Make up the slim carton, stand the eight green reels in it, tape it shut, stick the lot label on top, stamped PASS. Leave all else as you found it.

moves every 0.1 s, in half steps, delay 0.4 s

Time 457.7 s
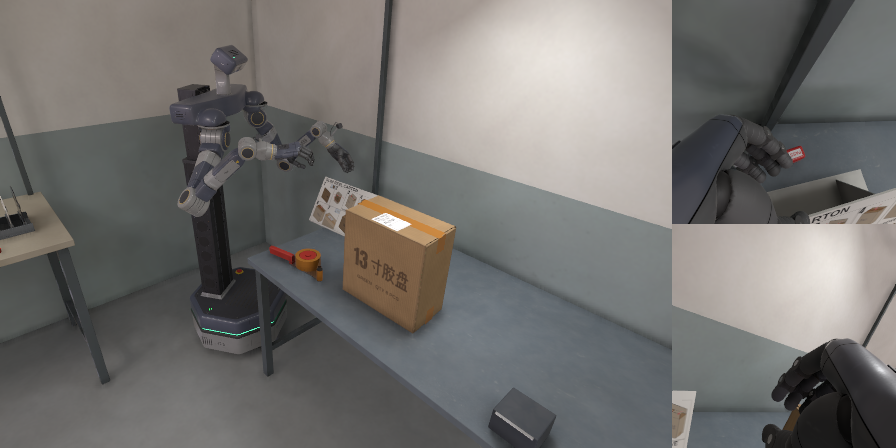C527 R477630637561574528576435503021t515528624i521565626m504564625r488565621l472567609e370663612 L521673742533563429439457433042t515482624i521424625m504424625r487424621l473421609e438682791

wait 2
R497498504 L499496503
hold
R499500503
R499500503
hold
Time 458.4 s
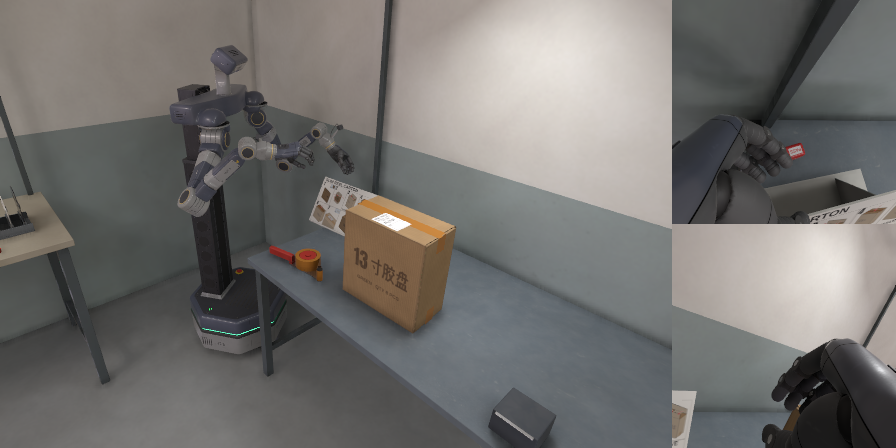C527 R477630637561574528576435503021t515528624i521565626m504564625r488565621l472567609e370663612 L521673742533563429440456433042t515482624i521424625m504424625r487424621l473421609e438682791

hold
L495508498t500498500i500501500r500502500l500502500
L491520491t500493500i500503500m500502500
L485538485t500498500i500501500m500501500l500502500
L478550480t500494499i500504500m500502500r500504500l500504500
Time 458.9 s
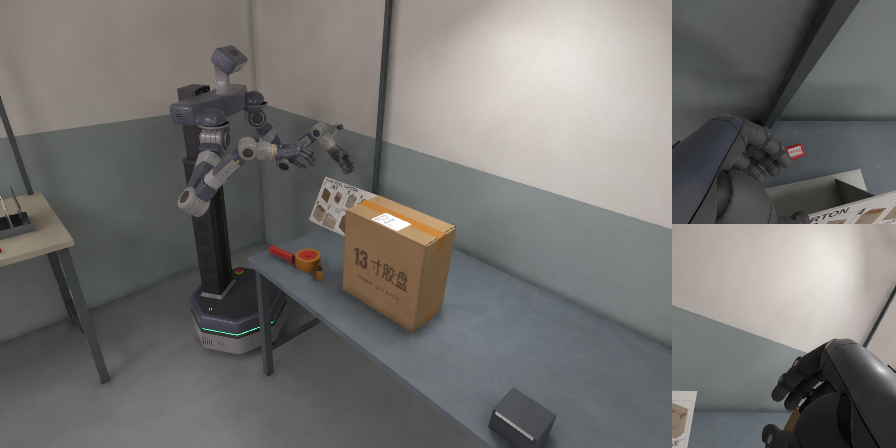C527 R477630638561574528576435503021t515528624i521565626m504564625r488565621l472567609e370663612 L521673742533563429440456433042t515482624i521424625m504424625r487424621l473421609e438682791

L477552479t500501500i500501500
L479548479t500494499i500503500
L481544483t500501501m500503500
L483538486t500498500i500502500m500501500r500503500l500504500
